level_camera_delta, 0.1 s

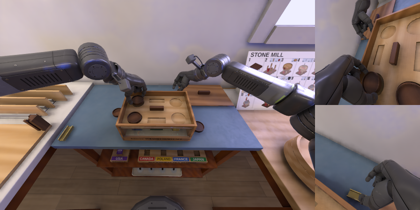R 98 346 451, -45 88 -13, -20 4 98, 20, tips 15 22 124, 15 71 125, 6 43 75, -10 40 66, -21 39 60. L -90 315 347, -6 100 6, -71 0 -70, 33, tips 15 -14 124, 15 -79 125, 6 -45 63, -10 -43 56, -22 -42 51. Base. Head 0 32. Camera 431, 0 72 70, 100 0 0

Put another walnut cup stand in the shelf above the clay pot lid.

R500500500500500500501t500500500i500500500m500500500r500500500l501500500 L500504500500500500485t501484498i501515498m500500500r500500500l501501500 B500500500 E500500
